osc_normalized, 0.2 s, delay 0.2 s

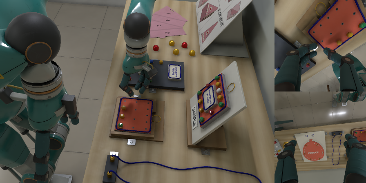R 359 -415 264, 0 0 -100, 0 100 0, 126, tips 0 -75 146, 12 74 147, -12 74 147. L 447 -8 57, 1 0 -100, -67 -74 -1, 17, tips 0 17 145, 12 -17 146, -12 -16 146. Base. Camera 544 -755 744, -9 73 -68, 99 15 3

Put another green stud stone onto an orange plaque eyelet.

[0.000, 0.000, 0.000, 0.000, 0.000, 0.000, -1.00, 0.000, 0.000, 0.000, 0.000, 0.000, 0.000, 0.000, 0.000, 0.000, 0.070, 0.196, 0.001, 0.000, 0.000, 0.000, 0.73, 0.000, 0.000, 0.000, 0.000, 0.000, 0.000, 0.000, 0.000, 0.000, 0.000, 0.000, 0.000]
